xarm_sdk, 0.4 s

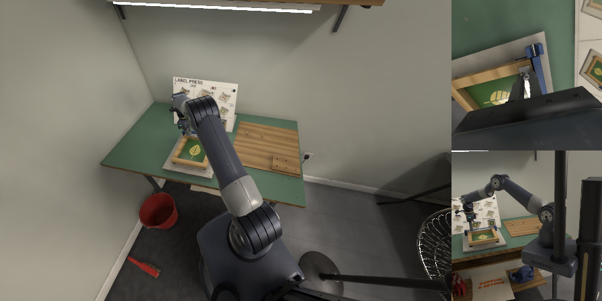R 699 37 74, 0 1 -100, 80 -61 0, 13. Base. Camera 10 121 729, 56 -27 -79, -44 -90 0
arm.set_servo_cartesian([699.2, 37.0, 74.4, -179.9, -0.3, 52.7])
arm.set_gripper_position(103)
base.move(0.0, 0.0, 0.0)

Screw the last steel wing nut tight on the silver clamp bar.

arm.set_servo_cartesian([699.2, 37.9, 74.5, -179.9, -0.2, 20.8])
arm.set_gripper_position(0)
base.move(0.1, 0.0, 0.0)
